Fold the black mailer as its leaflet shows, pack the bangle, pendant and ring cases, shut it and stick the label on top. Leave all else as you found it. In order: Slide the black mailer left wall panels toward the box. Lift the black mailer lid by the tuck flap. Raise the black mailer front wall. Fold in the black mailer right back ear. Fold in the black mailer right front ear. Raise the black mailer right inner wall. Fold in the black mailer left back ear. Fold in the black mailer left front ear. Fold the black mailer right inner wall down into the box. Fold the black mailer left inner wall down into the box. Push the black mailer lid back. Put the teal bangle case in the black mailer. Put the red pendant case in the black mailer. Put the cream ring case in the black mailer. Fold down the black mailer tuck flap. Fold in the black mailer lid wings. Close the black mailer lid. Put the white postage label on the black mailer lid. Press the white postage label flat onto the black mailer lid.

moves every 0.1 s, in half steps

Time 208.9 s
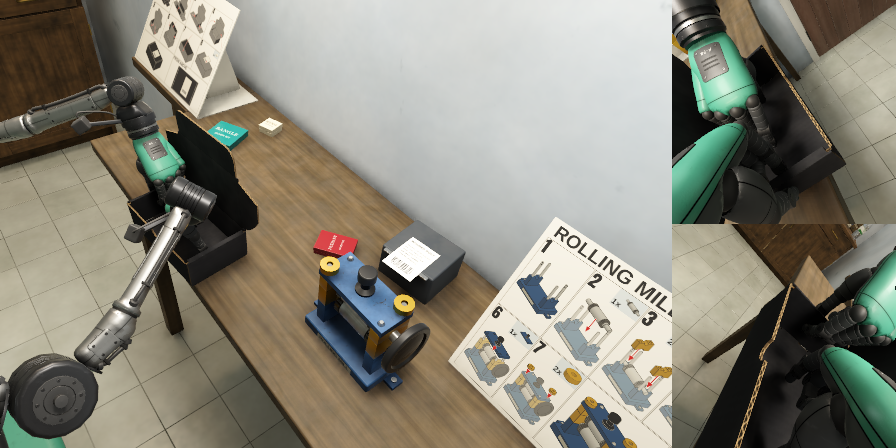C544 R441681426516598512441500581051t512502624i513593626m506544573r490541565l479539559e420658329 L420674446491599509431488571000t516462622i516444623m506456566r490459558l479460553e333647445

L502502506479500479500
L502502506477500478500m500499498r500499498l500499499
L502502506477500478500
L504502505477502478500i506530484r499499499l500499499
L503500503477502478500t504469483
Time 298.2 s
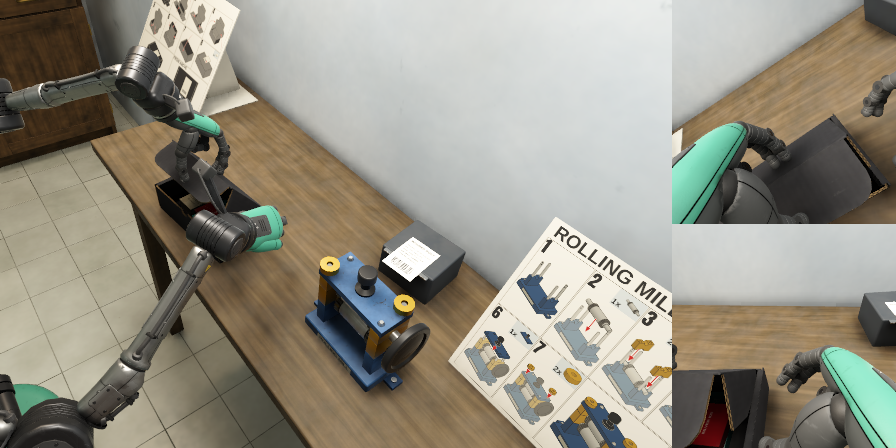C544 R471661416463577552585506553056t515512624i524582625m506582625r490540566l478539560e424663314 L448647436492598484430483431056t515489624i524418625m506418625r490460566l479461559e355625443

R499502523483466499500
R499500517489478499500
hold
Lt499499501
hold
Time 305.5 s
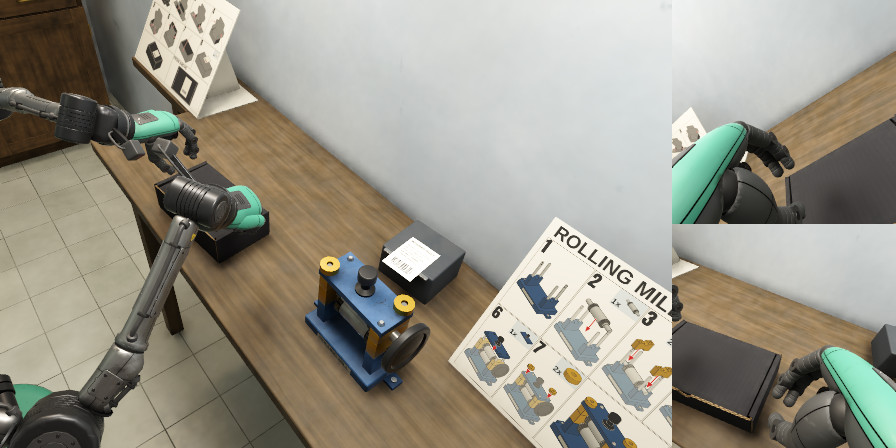C544 R461652406468591527569503573018t516532623i523565625m506565624r490540565l479539559e428656313 L435646446519594527441533426034t515478624i524429625m506429625r490460566l478461560e341628459

R451482421483478472500 L459456566531480478500t500498500i500501500m500501500r499500500l501500500
R451482421483478472500 L461456566531482478500t500494499i500503500m500502500r500500499
R452484423483476472500 L464460561528482481500t500501501i500499501m500499501r500500501
R452484423484476474500 L477474540517488487500t500501500i500499500
R453486426484478475500 Lm500499500
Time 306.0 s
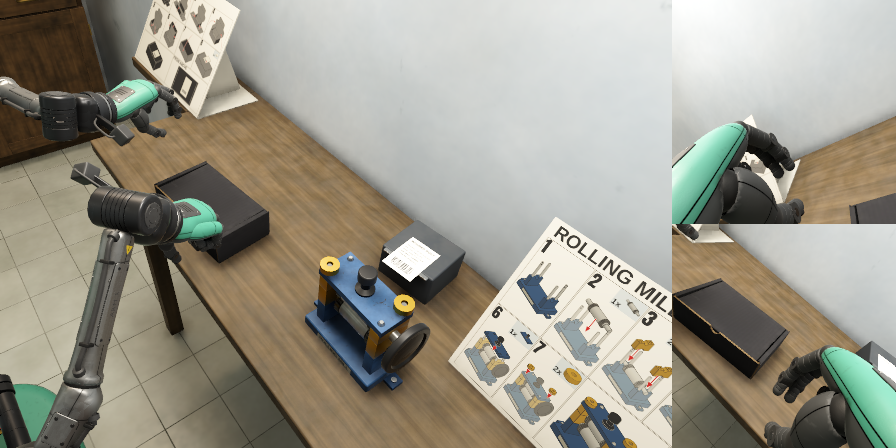C544 R450648386488599510554498584028t515526624i524568625m506569625r490540566l479539560e427653296 L427637460528583549459556429030t515475624i524430625m506431626r490460567l479461559e333626465

R469490451489486484500 Lt500501500
R487496479494492493500
R499500498t500499500
Lr500500499
hold
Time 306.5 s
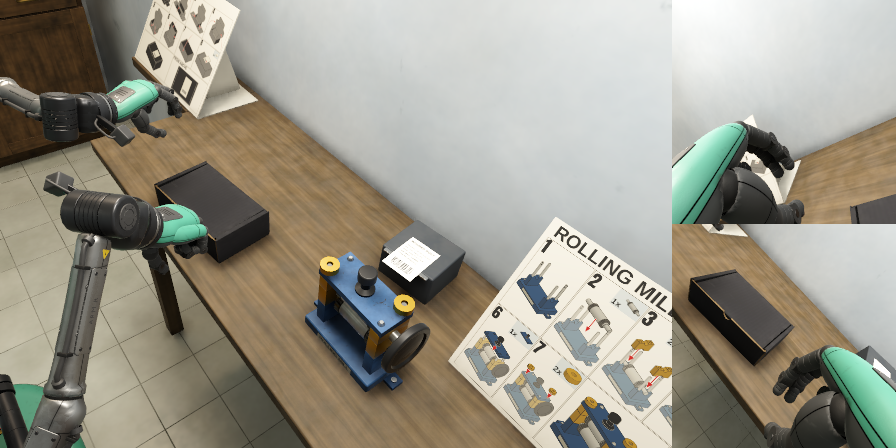C544 R447647381493600506550499587028t515525624i524568625m506569625r490540566l479539560e426651291 L427637460528583549458556429031t515476624i524430625m506430625r490460566l479461559e332626465

hold
hold
R499500498
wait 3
Lt500501500i500498501
Lt500509501i499489502m499508496
Lt500521502i496477502m499522478
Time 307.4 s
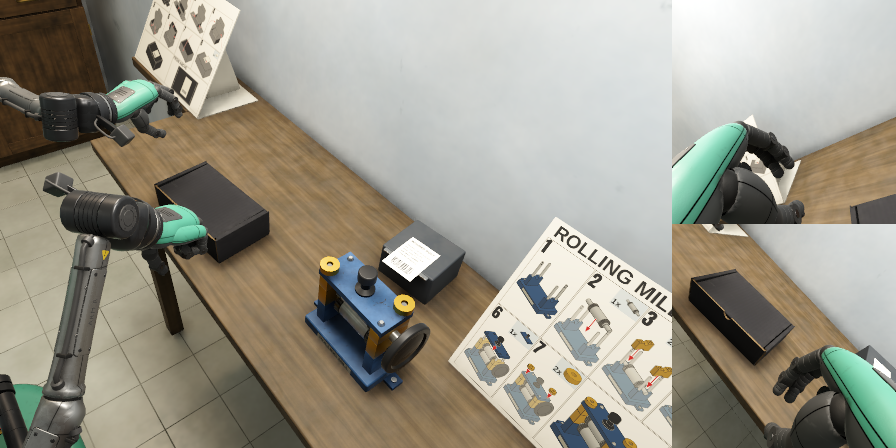C544 R447647381493600506550499587028t515525624i524568625m506569625r490540566l479539560e426651291 L427637460528583549458556429034t515478625i524426626m506432624r490460566l479461559e332626465

Lt500530500i494472499m499523463
Lt500527497i493477496m498517460
Li494486496m500506472
Li498494498
Li498496498m501500495
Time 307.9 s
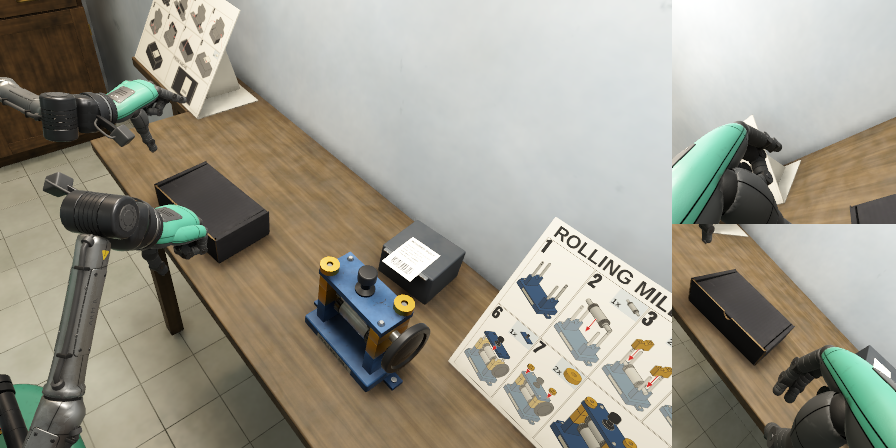C544 R447647381493600506550499587028t515525624i524568625m506569625r490540566l479539560e426651291 L427637460528583549458556429069t515511623i516397625m505457577r490460566l479461559e332626465

Li499498499m501500498
hold
Li500499500m500500499
hold
hold
hold
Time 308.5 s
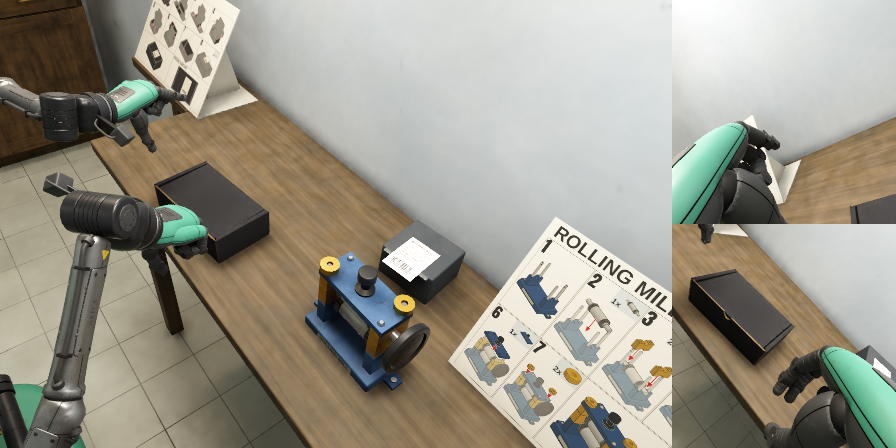C544 R447647381493600506550499587028t515525624i524568625m506569625r490540566l479539560e426651291 L427637460528583549458556429072t515512623i515394624m506457574r490460566l479461559e332626465

L503500503502502499500e498492501
L509502508502506499500e495492504
L515504514502510499500e490494507
Re500496494 L520508519500514500500e488498508
R500500500 L526508525501516498500e482496510
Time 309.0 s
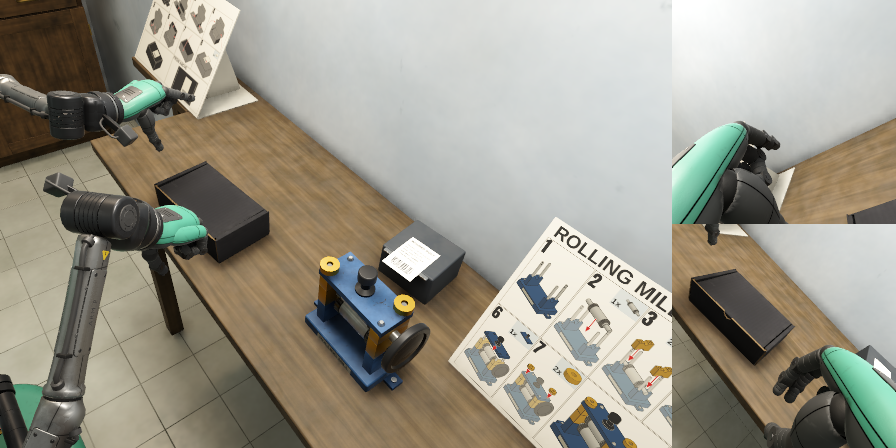C544 R447647381493600505550499587028t515525624i524568625m506569625r490540566l479539560e426650291 L431638463531582548453557432071t515512623i515394624m506457574r490460566l479461559e331625466

L528510529501520498500e478494511
L531514533501524498500e475496514
L530512539501528498500e469494515
L531516541501530496500e465494517
L528514544501532496500e461492518
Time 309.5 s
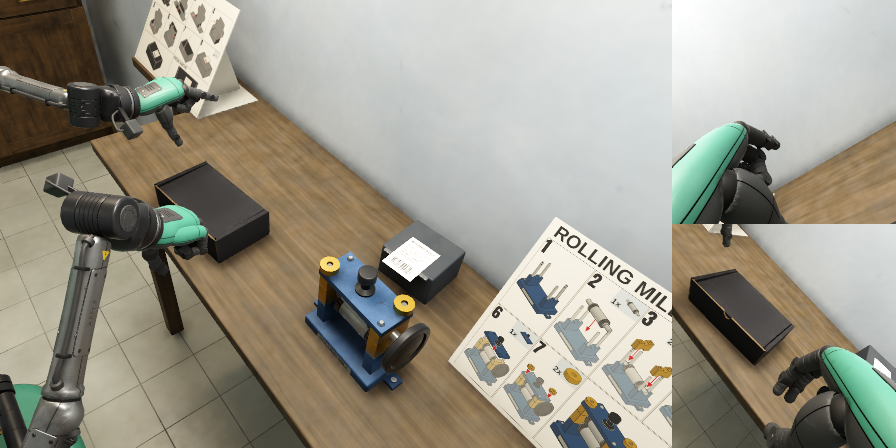C544 R447647381493600506550499587028t515525624i524568625m506569625r490540566l479539560e426650290 L439642472543581540441559445071t515512623i515394624m506457574r490460566l479461559e324623469

L522516546502534493500e459494516
L516514547502536493500e455494516
L508512548500538492500e455494516
L497512547500538492500e450496515
L489510547499538490500e448496514
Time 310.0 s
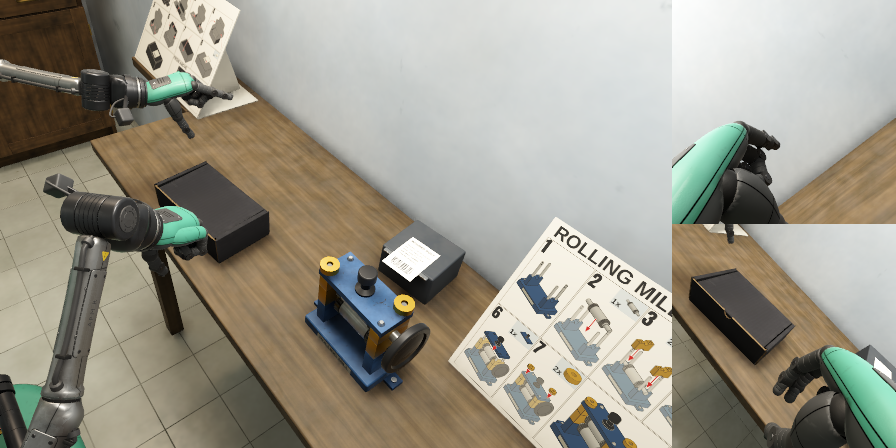C544 R447647381493600505550499587028t515525624i524568625m506569625r490540566l479539560e426650290 L443645483558578525430563465071t515512623i515394624m506457574r490460566l479461559e314622473

L480504546500538487500e449492511
L469502543500538485500
L460498539500538485500
L450496536500536485500
L443492532500536485500
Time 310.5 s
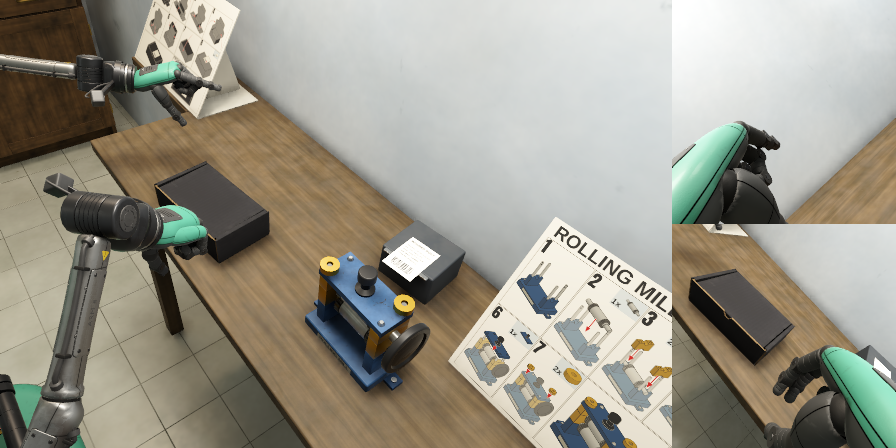C544 R447647381493600506550499587028t515525624i524568625m506569625r490540566l479539560e425650290 L434645492571570505431571488071t515512623i515394624m506457574r490460566l479461559e301620476

L436490530499534484500
L431488527499532484500
L430490523501528483500
L430488519501526483500e462500499
L431488514502524485500e468494499
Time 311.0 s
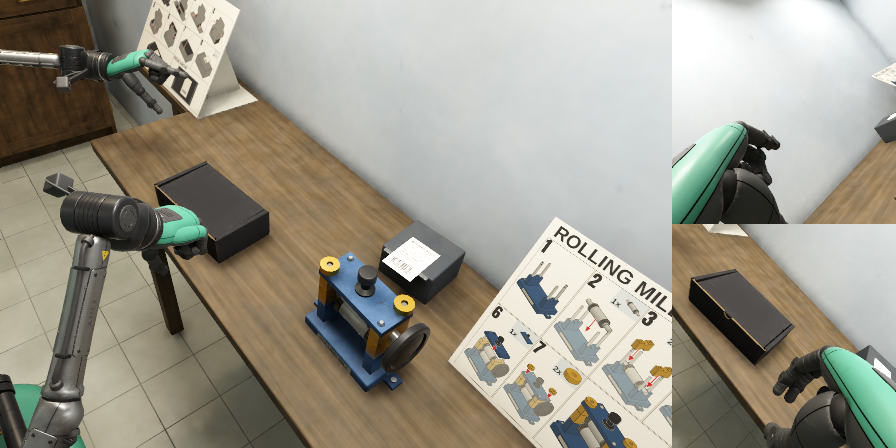C544 R447647381493600505550499587028t515525624i524568625m506569625r490540566l479539560e426650290 L417642498580559486441581505071t515512623i515394624m506457574r490460566l479461559e290620476

L434486511500522487500e472494498
L440488510500520487500e476498497
L448490507501516489500
L458494506500512492500
L470492503500510494500
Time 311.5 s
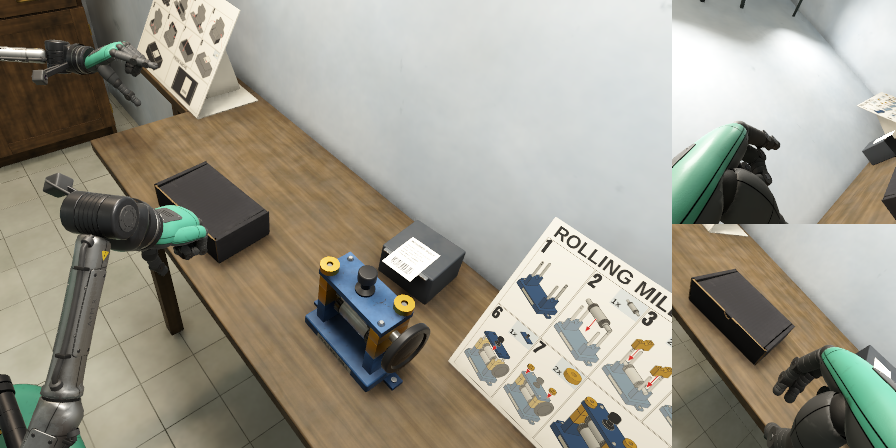C544 R447647381493600505550499587028t515525624i524568625m506569625r490540566l479539560e426650290 L404639500582551475450586513071t515512623i515394624m506457574r490460566l479461559e284620475

L480496502
L490498501
L496500499500502500500
hold
hold
hold
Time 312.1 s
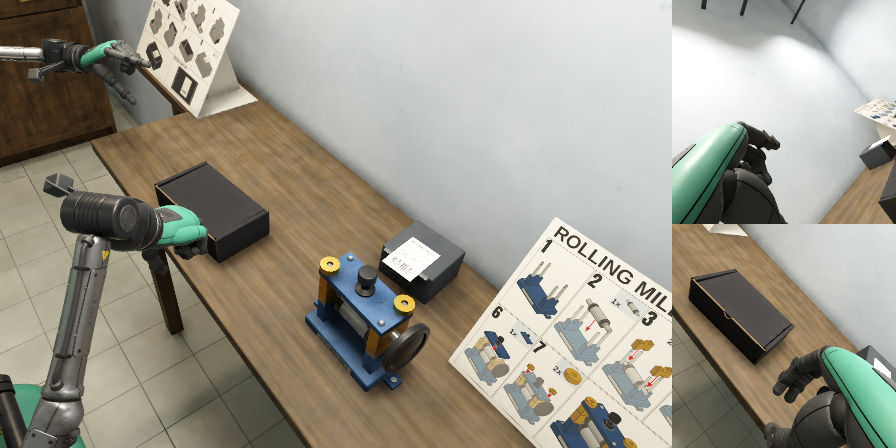C544 R447647381493600505550499587028t515525624i524568625m506569625r490540566l479539560e426650290 L402639500582551474451586514071t515512623i515394624m506457574r490460566l479461559e283620475

B501499499
B503494496
B508485489
B515473481
B521462472
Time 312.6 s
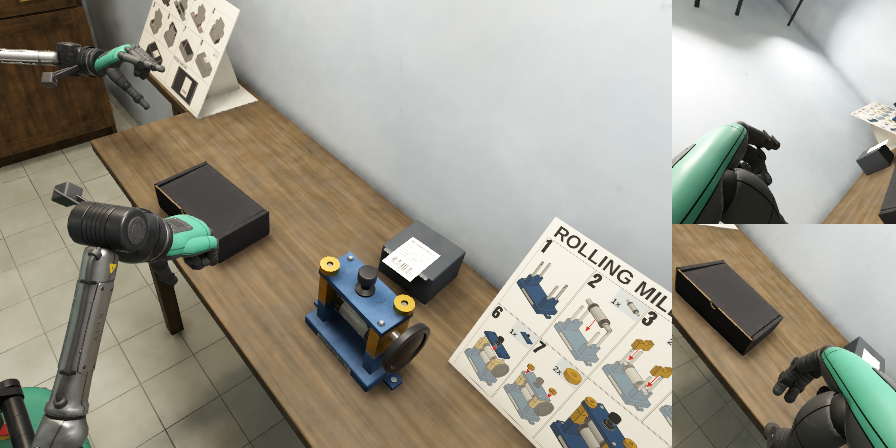C544 R455647374493600505553499585028t515525624i524568625m506569625r490540566l479539560e429650285 L414638494581550471453587516071t515512623i515394624m506457574r490460566l479461559e292620474

L511500495 B525453466
L509500495500500500500 B528447461
B531442458
B532438455
B533437454
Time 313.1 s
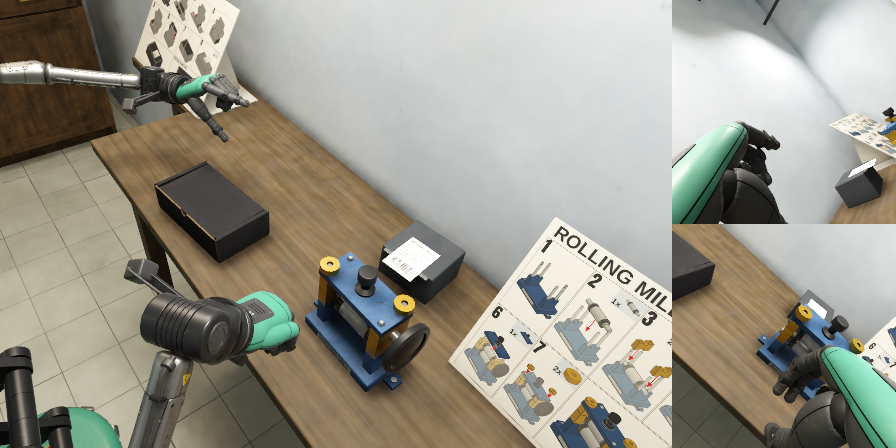C544 R487647340494600507564499577028t515525624i524568625m506569625r490540566l479539560e447650257 L464639464576550459455587522071t515512623i515394624m506457574r490460566l479461559e337620463

B532438455
B531442457
B527447461
B524455467
B519464474
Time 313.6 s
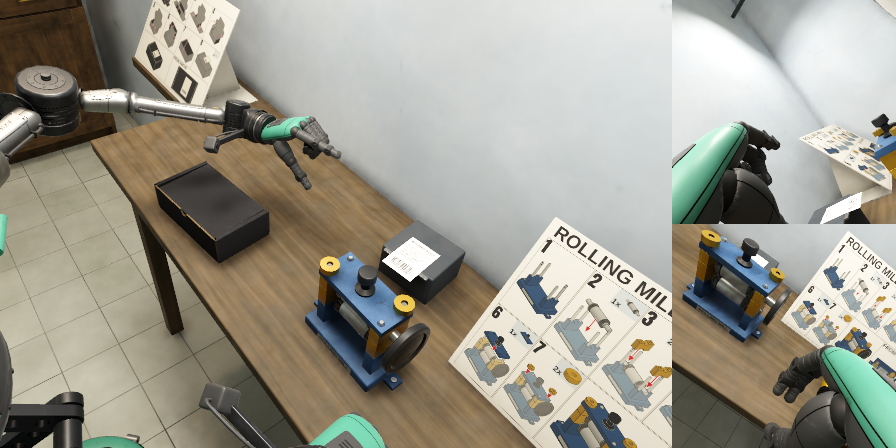C544 R512648303494600508574499567028t515525624i524568625m506569625r490540566l479539560e462650225 L506639429570550449458586529071t515512623i515394624m506457574r490460566l479461559e382620445

B515475481
B508485488
L493498506
hold
hold
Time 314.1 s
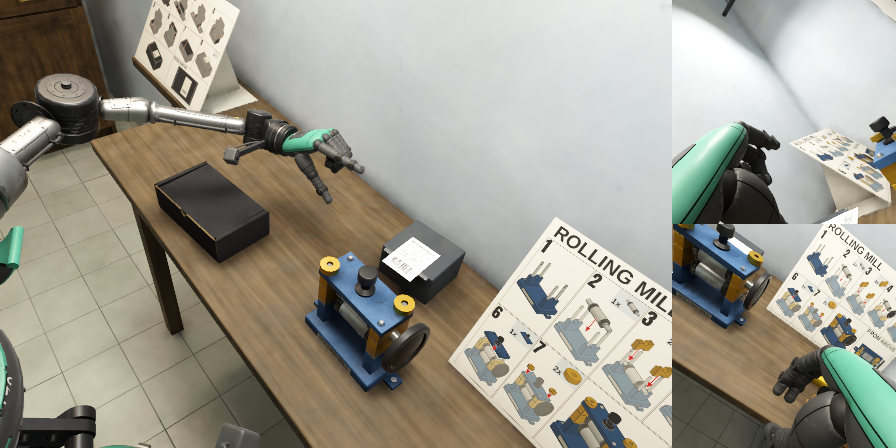C544 R515647295495600508576499565028t515525624i524568625m506569625r490540566l479539560e465650217 L513638422569550447459587529071t515512623i515394624m506457574r490460566l479461559e393620439

hold
hold
hold
hold
hold
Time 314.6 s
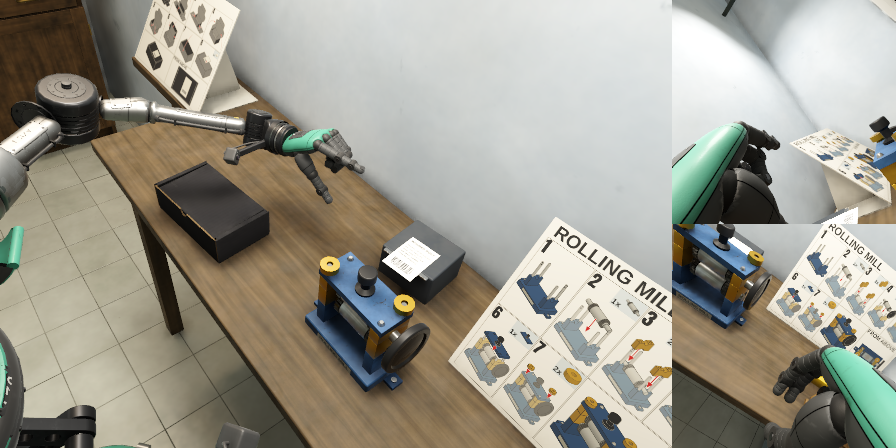C544 R515647295495600508576499565028t515525624i524568625m506569625r490540566l479539560e465650217 L513638422569550447459587529071t515512623i515394624m506457574r490460566l479461559e393620439

hold
hold
L508512493t500493502i500502501
L515524487t500487502i500507502
L520534484t500484501i500511501
L520532484t500488500i500512501
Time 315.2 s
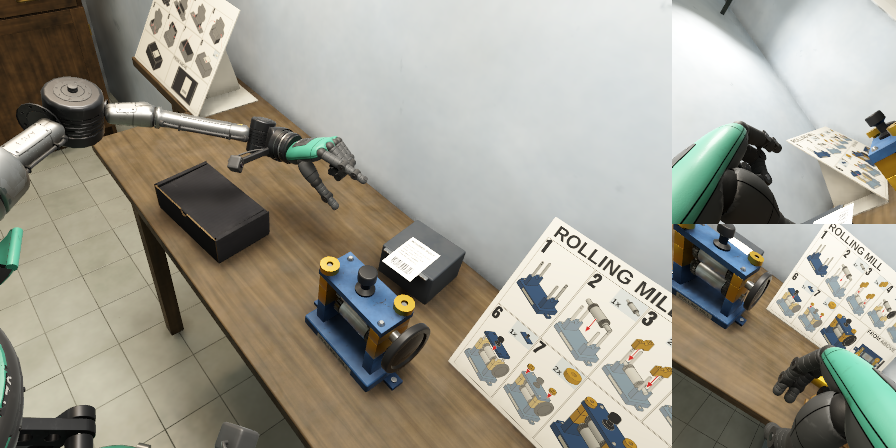C544 R515647295495600508576499565028t515525624i524568625m506569625r490540566l479539560e465650217 L516642420569550447459587529056t515500625i515401626m506457574r490460566l479461559e396622439

L520532484t500491500i500512500
L518532484t500489500i500512500
L518532484t500486500i500512500
L518534484i500512500
L520532484t500491500i500512500
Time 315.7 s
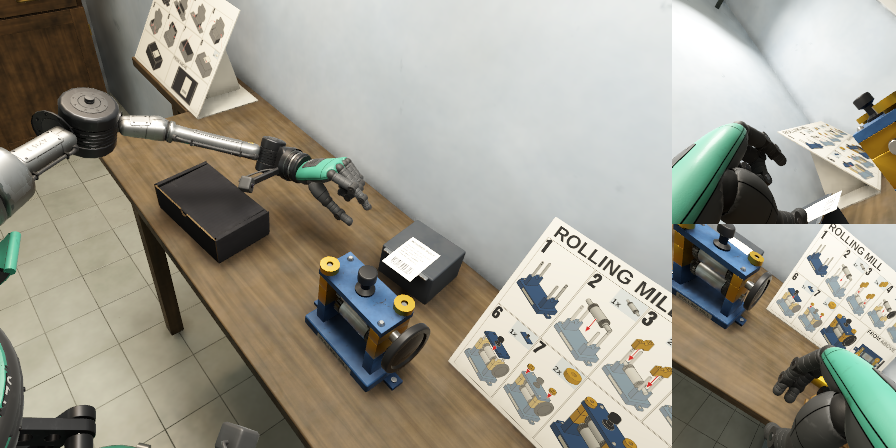C544 R515647295495600508576499565028t515525624i524568625m506569625r490540566l479539560e465650217 L521651416569550447460587530029t515482625i515421626m506457574r490460566l479461559e401626437

L520532484500498500500t500499500i500504500
L520532482t501485497i501516497m500500498r500499498l500500498
L516530485t500499500i499504500m501500500r500500501l500501500
L510520491t501493499i501508499r500499500
L505506496t499504501i499496501m500500501r500500501l500500501
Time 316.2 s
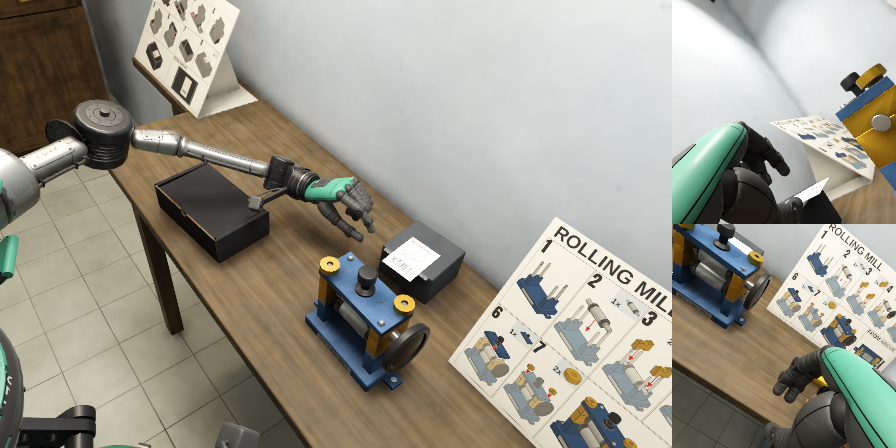C544 R515647295495600508576499565028t515525624i524568625m506569625r490540566l479539560e465650217 L525658412569550448459587529014t515474624i515433625m507457574r490460566l479461559e406630435

Lt500502500
hold
hold
L508508493
L519518486
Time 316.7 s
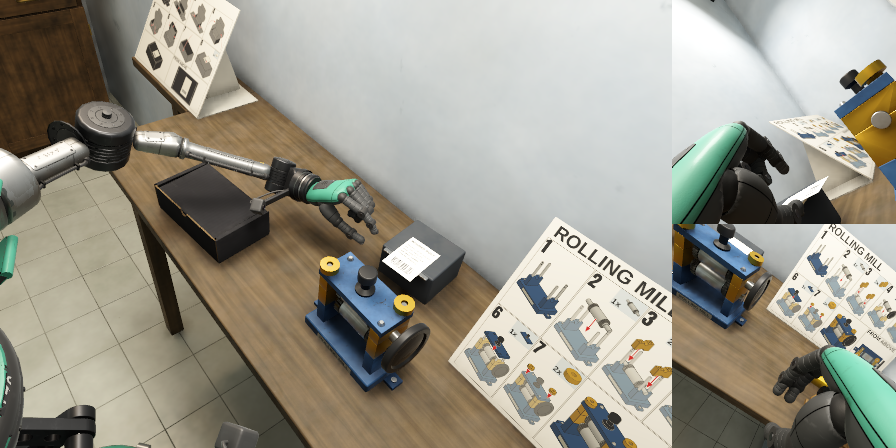C544 R515647295495600508576499565028t515525624i524568625m506569625r490540566l479539560e465650217 L526659412569550448459587529017t515476624i515430625m506457574r490460566l479461559e407630434

L525524480
L525522480
L523522480
L524522482
L524514482
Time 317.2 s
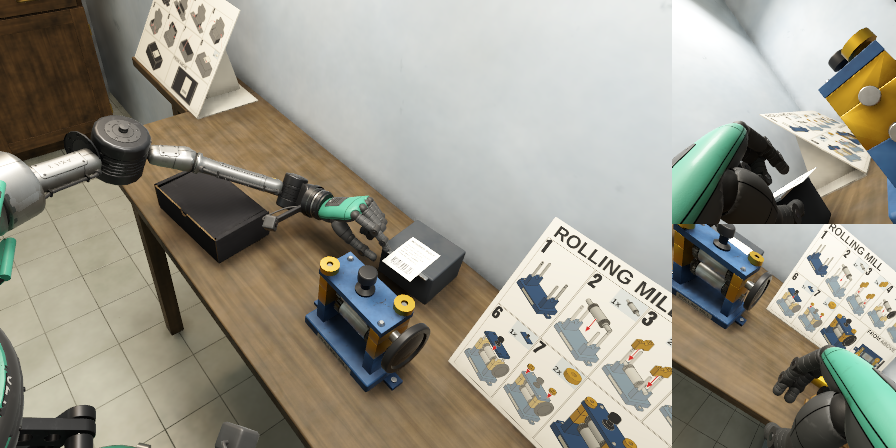C544 R515647295495600508576499565028t515525624i524568625m506569625r490540566l479539560e465650217 L533665407569550448459587529017t515476624i515430625m506457574r490460566l479461559e414634430

L524506482
L522502483
L520500484
L513500488
hold
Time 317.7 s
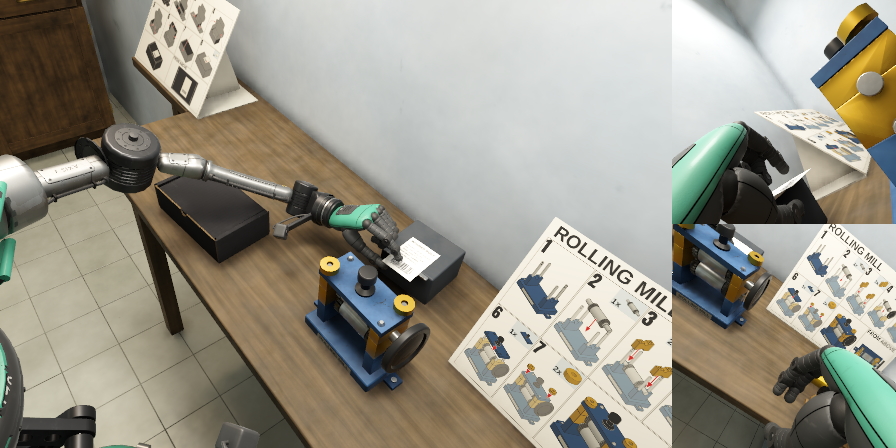C544 R515647295495600508576499565028t515525624i524568625m506569625r490540566l479539560e465650217 L537666403569550448459586529017t515476624i515430625m506457574r490460566l479461559e419635427

hold
hold
Lt500496500i500505500
hold
Lt500496500i500505500
Lt500496500i500505500
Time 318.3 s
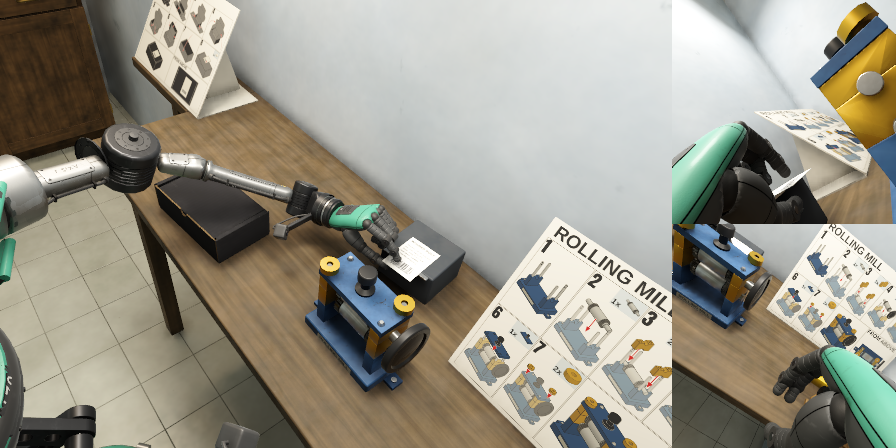C544 R515647295495600508576499565028t515525624i524568625m506569625r490540566l479539560e465650217 L537666403569550448459587529011t515472624i515435625m506457574r490460566l479461559e419635427

Li501505500
Lt500497500i501505500
Lt500497500i501505500
Lt500497500i500505500
Lt500497500i500505500
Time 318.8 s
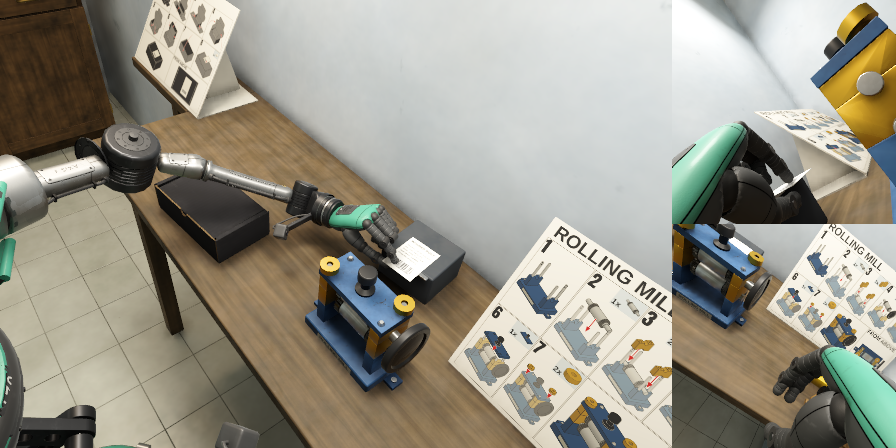C544 R515647295495600508576499565028t515525624i524568625m506569625r490540566l479539560e465650217 L537666403569550448459587529003t515467624i516443626m506457574r490460566l479461559e419635427

Lt499496500i500505500
Lt500496500i501505500
Lt500496500i500502500
Lt500496500i500500499
Lt500496500i500500499
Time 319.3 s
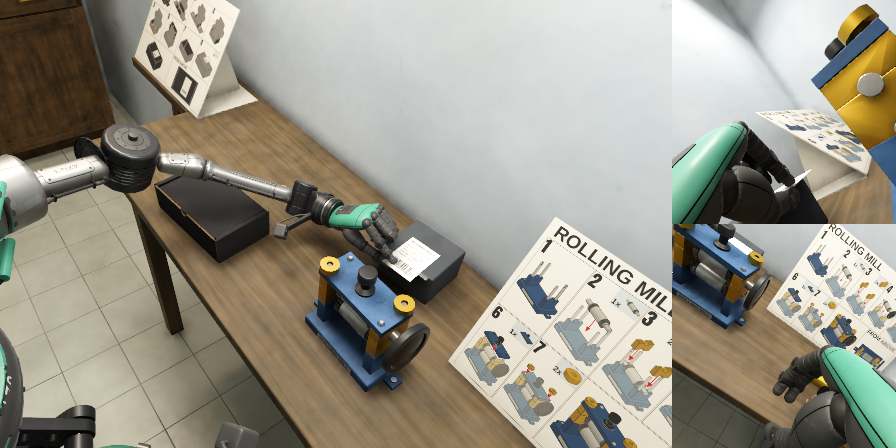C544 R515647295495600508576499565028t515525624i524568625m506569625r490540566l479539560e465650217 L537666403569550448459587529000t515463624i516447626m506457574r490460566l479461559e419635427

Lt500499500i501505499
Lt501496498i502509497m500500499r500500499l500500499
Lt501492497i502513496m500500497r500500497l501500497
Lt501491497
Lm500500497r500500497l501499497
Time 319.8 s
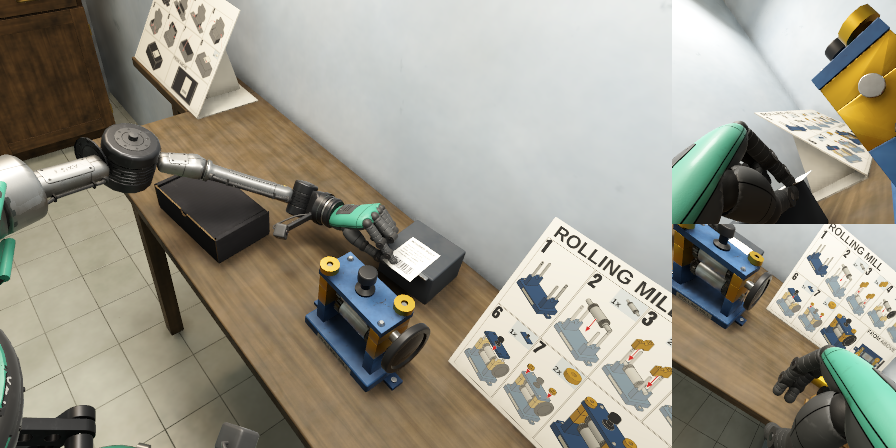C544 R515647295495600508576499565028t515525624i524568625m506569625r490540566l479539560e465650217 L537665403569550448460587529000t515461624i516448626m506457571r490460563l479461557e419635427

Lt501493498m500500497r500500497l501500498
Lm500500497l500500498
Lm500500497r500500497l500500498
Lm500500497l500500498
L498502501m500500497r500499497l500499498
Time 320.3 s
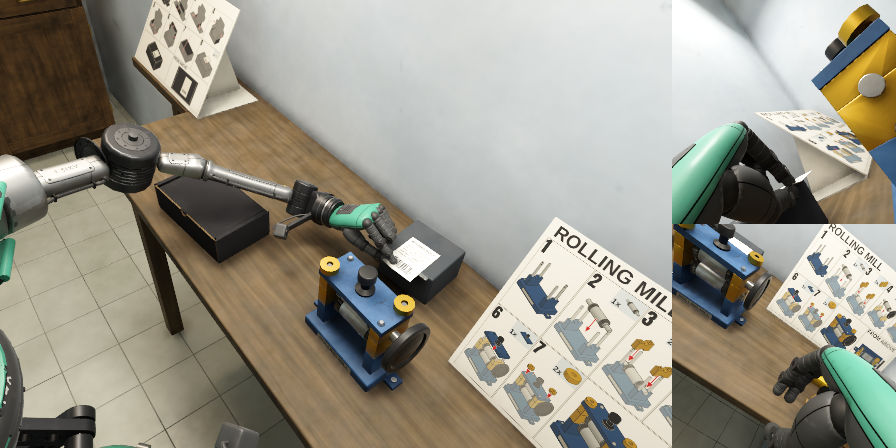C544 R515647295495600508576499565028t515525624i524568625m506569625r490540566l479539560e465650217 L537665403569550448460587529000t515460624i516448626m506457567r490460559l479460553e419635427

L498494499m500500497l500499498
L493486496e490482509
L489476497m500499498r499499498l500499499
L484468501
L483462505
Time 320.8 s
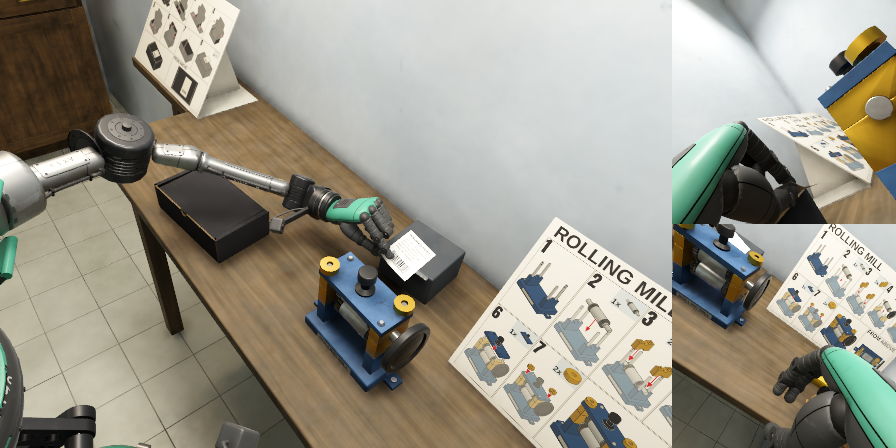C544 R515647295495600508576499565028t515525624i524568625m506569625r490540566l479539560e465650217 L535661403569550448459587529000t515461624i517450625m506456564r490458557l478459552e416632429

L479458508
L471450515m500499499r500498499l500499499
L459440525
L448430536
L445428539
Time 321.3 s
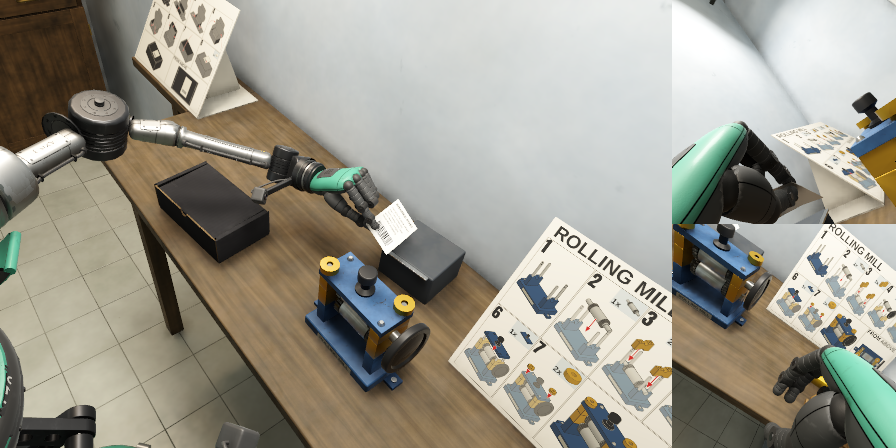C544 R515647295495600508576499565028t515525624i524568625m506569625r490540566l479539560e465650217 L526646409569550448459586529000t515461624i517450625m506455563r490457556l478458551e406625435

L462452528
L484480511t503492497
hold
hold
hold
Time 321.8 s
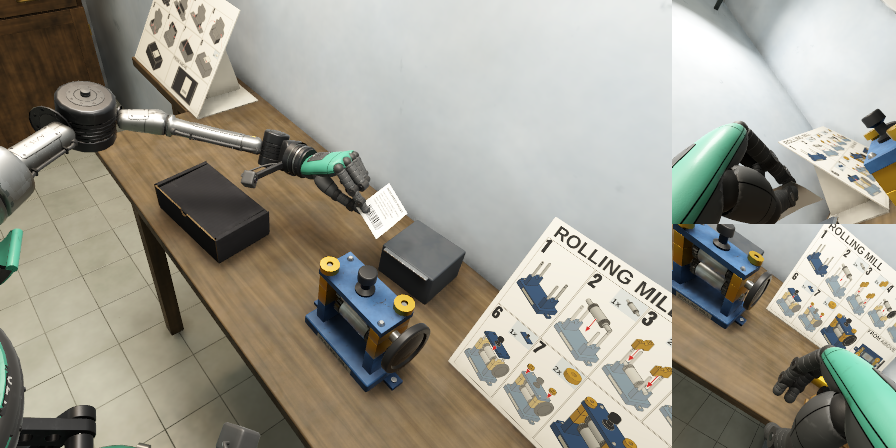C544 R516648295495600508576499565028t515525624i524568625m506569625r490540566l479539560e464650217 L523642411569550448459586529000t515461624i517450625m506455563r490457556l478458551e401622437

B499502502
B496508509
B492516519
B487526530
B482534539
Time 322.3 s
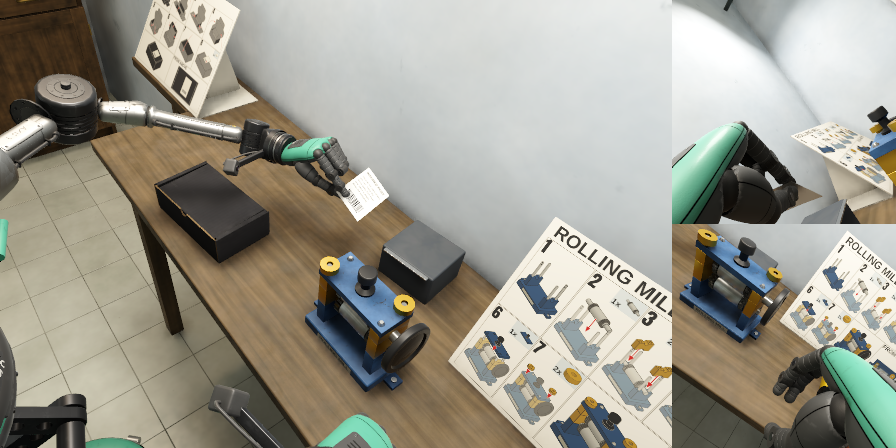C544 R511648309494600508572499569028t515525624i524568625m506569625r490540566l479539560e464650225 L511642425572551452457586527000t515461623i517450625m506455563r490457556l478458551e390622442

B478540547
B476544553
B474548557
B473550559
B472550559
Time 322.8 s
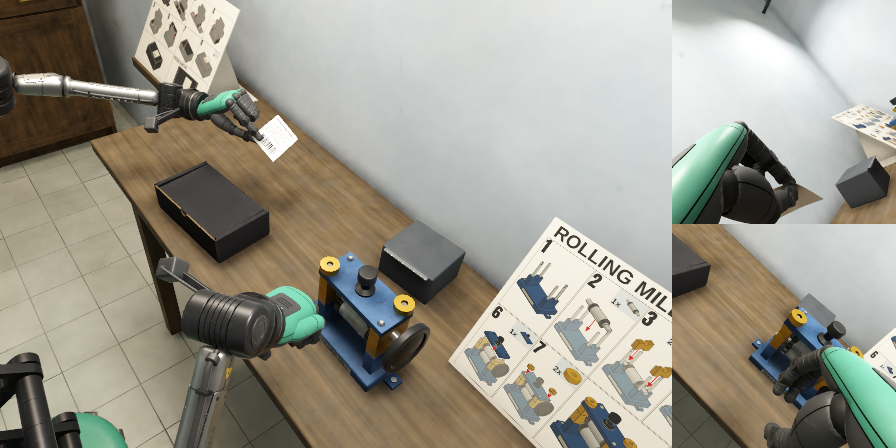C544 R487648351493600506557499582028t515525624i524568625m506569625r490540566l479539560e459650259 L466642465580550467453586518000t515461623i517450625m506455563r490457556l478458551e346622459

B474548557
B476544553
B479539547
B482533539
B487526530
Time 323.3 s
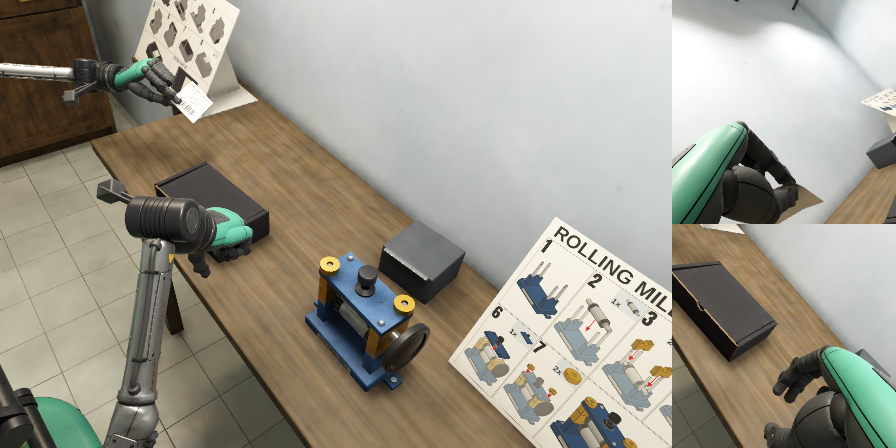C544 R461647383492600505543499590028t515525624i524568625m506569625r490540566l479539560e448650289 L420642492584550480451587510000t515461623i517450625m506455563r490457556l478458551e302622466

B491517520
B496508510
Lt503492497i501508497
hold
hold
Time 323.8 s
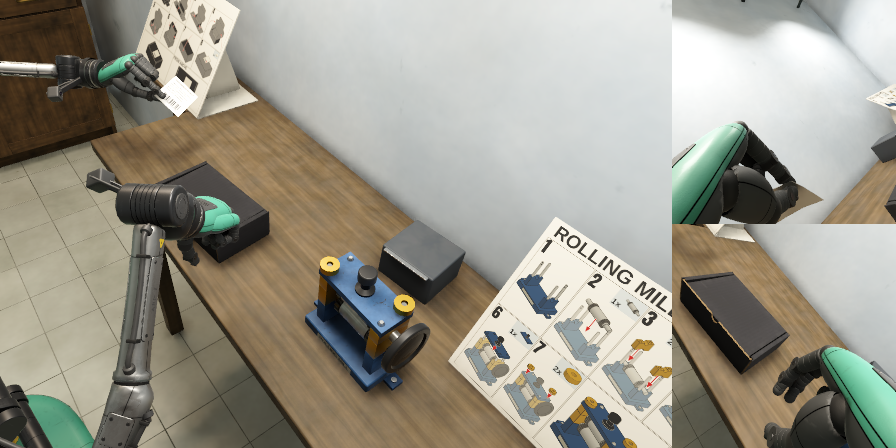C544 R458648387492600505541499591028t515525624i524568625m506569625r490540566l479539560e445650295 L414642495585550482450586509000t515461623i517450625m506455563r490457556l478458551e292622466

hold
hold
hold
hold
R515504535498486499500 L521498465490508501500
